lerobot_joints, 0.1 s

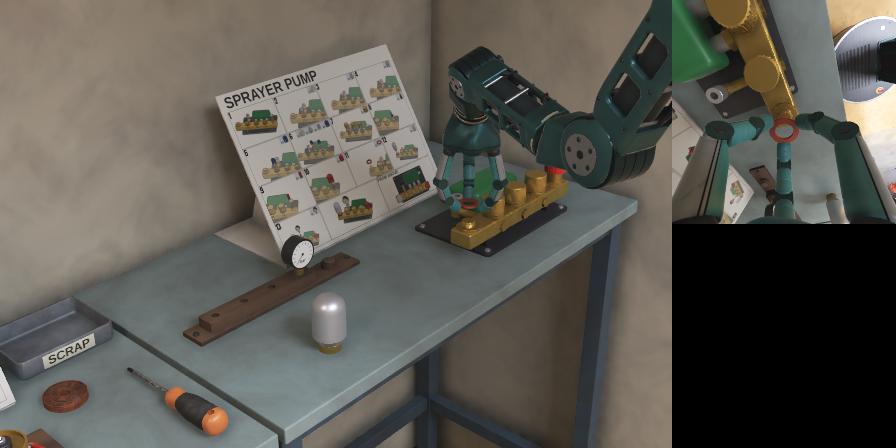R joints 12 22 82 -23 -71 -143, 538 -143 99, 0 0 -100, -67 74 0, 31, tips 0 -23 152, 21 12 152, -21 12 152. Torso joints 811. Base. Camera -317 897 707, 68 -59 -44, -67 -74 -3
{"j1.pos": 12.4, "j2.pos": 21.6, "j3.pos": 82.3, "j4.pos": -23.2, "j5.pos": -71.1, "j6.pos": -143.4, "grip.pos": 21, "thumb_x.pos": 0.0, "thumb_y.pos": -23.2, "thumb_z.pos": 152.0, "index_x.pos": 20.6, "index_y.pos": 11.9, "index_z.pos": 152.5, "middle_x.pos": -20.8, "middle_y.pos": 12.0, "middle_z.pos": 151.8, "t1.pos": 811.3, "forward.pos": 0.0, "left.pos": 0.0, "turn_left.pos": 0.0}

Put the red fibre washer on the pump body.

{"j1.pos": 12.4, "j2.pos": 21.3, "j3.pos": 78.1, "j4.pos": -23.9, "j5.pos": -67.0, "j6.pos": -141.5, "grip.pos": 11, "thumb_x.pos": 0.0, "thumb_y.pos": -14.4, "thumb_z.pos": 148.2, "index_x.pos": 8.9, "index_y.pos": 5.1, "index_z.pos": 147.4, "middle_x.pos": -10.8, "middle_y.pos": 5.0, "middle_z.pos": 147.8, "t1.pos": 811.3, "forward.pos": -0.1, "left.pos": 0.0, "turn_left.pos": 0.0}
